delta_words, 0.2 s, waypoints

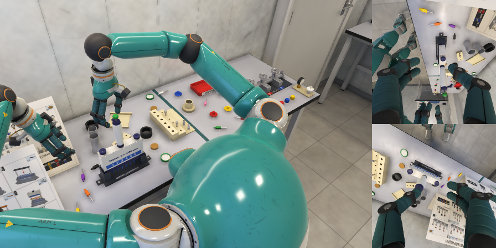R -213 576 657, -1 100 0, -42 0 -91, 51, tips 0 -34 145, 12 34 147, -12 34 146. L -346 631 576, 36 90 22, -51 -1 86, 56, tips 0 38 146, 12 -36 147, -12 -36 147. Base. Camera 924, 3 67 74, 100 -4 0

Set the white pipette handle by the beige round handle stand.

R left 1 open 1t500500500i500500499m500500500 L left 1 tipaway 0 open 1t500501500i500500500m500500500 B514471520
